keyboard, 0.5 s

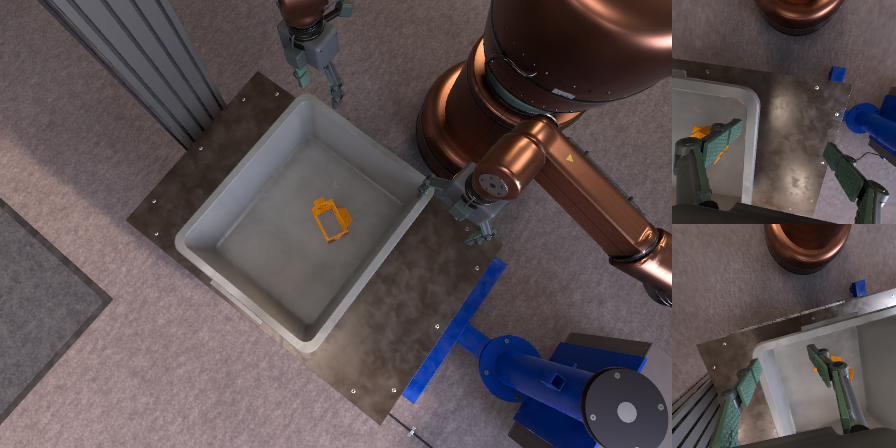R -33 758 450, 9 99 -6, 79 -11 -60, 79. L 243 816 180, -6 100 -6, 71 0 -70, 129. Camera 1485, 0 98 20, 100 0 0

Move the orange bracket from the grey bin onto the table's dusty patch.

R> a55 f17 w3 k4 l6 x28 L> a114 r7 w27 k3 e7 j4 x7
